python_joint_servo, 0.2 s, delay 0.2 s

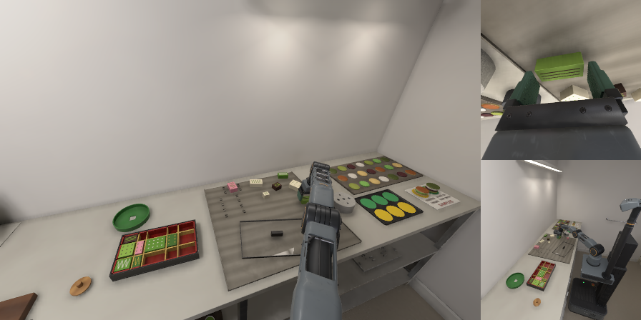R joints 40 73 28 5 70 -30, 590 -421 46, 18 -3 -98, 19 98 0, 84. Torso joints 490. Base. Head -18 31. Camera 26 138 691, 81 -27 -51, -31 -95 0
arm.servo_j([0.695, 1.280, 0.482, 0.091, 1.223, -0.525])
arm.gripper.move(0.084)
torso.move(0.490)
base.move(0.000, 0.000, 0.000)
head.move(-0.318, 0.540)

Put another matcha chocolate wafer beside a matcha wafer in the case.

arm.servo_j([0.694, 1.283, 0.484, 0.089, 1.219, -0.524])
arm.gripper.move(0.079)
